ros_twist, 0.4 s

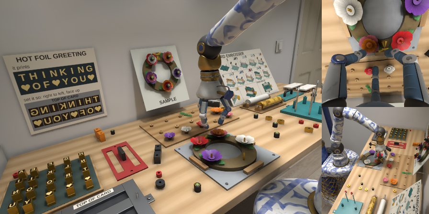R 438 35 75, 0 -1 -100, 62 79 -1, 49, tips 0 -33 146, 29 16 147, -28 16 147. Base. Camera 6 460 344, 83 -45 -32, -50 -86 -9

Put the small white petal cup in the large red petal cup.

twist: {linear: {x: 0.159, y: 0.078, z: -0.026}, angular: {x: 0.00, y: 0.01, z: -0.22}}
gripper: {position: 0.049}
thumb: {thumb_x: 0.000, thumb_y: 0.000, thumb_z: 0.000}
index: {index_x: 0.000, index_y: 0.000, index_z: 0.000}
middle: {middle_x: 0.000, middle_y: 0.000, middle_z: 0.000}
cmd_vel: {linear: {x: 0.000, y: 0.000}, angular: {z: 0.000}}
